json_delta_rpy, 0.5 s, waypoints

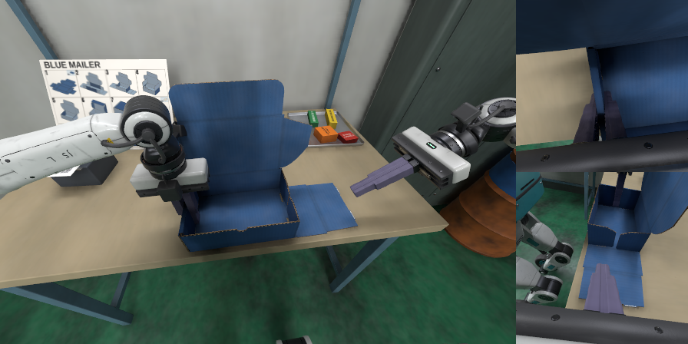R 395 -270 100, -2 80 -60, 100 2 0, 0. L 420 119 24, 0 -1 -100, 2 -100 1, 9. Base. Head -7 44. Camera 151 -11 417, 72 -9 -69, -13 -99 0

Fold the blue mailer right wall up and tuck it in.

{"right": {"position": {"x": 33.9, "y": -45.8, "z": -61.5}, "rotation": {"roll": -2.8, "pitch": 0.2, "yaw": 0.1}}, "left": {"position": {"x": 0.1, "y": 2.7, "z": -2.0}, "rotation": {"roll": -5.7, "pitch": -0.3, "yaw": 0.0}, "grip": 0.00}, "base": {"forward": -0.1, "left": 0.0, "turn_left": 0.0}}
